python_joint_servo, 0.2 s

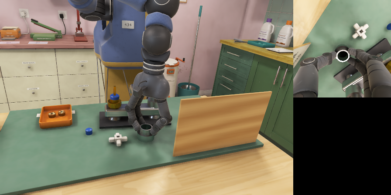R joints 114 21 -123 93 -68 21 -62, 821 -105 58, -3 -3 -100, -75 -66 4, 31, tips 0 -27 176, 15 26 178, -15 27 178. Torso joints 622. Base. Camera 1365 -271 410, -88 26 -41, 25 97 6
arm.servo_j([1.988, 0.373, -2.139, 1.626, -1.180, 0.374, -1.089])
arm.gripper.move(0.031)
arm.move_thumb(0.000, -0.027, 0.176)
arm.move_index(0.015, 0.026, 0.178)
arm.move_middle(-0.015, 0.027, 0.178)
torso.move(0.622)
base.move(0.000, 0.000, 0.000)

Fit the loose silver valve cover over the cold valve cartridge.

arm.servo_j([2.002, 0.377, -2.133, 1.631, -1.192, 0.385, -1.091])
arm.gripper.move(0.017)
arm.move_thumb(0.000, -0.020, 0.174)
arm.move_index(0.015, 0.020, 0.176)
arm.move_middle(-0.015, 0.020, 0.176)
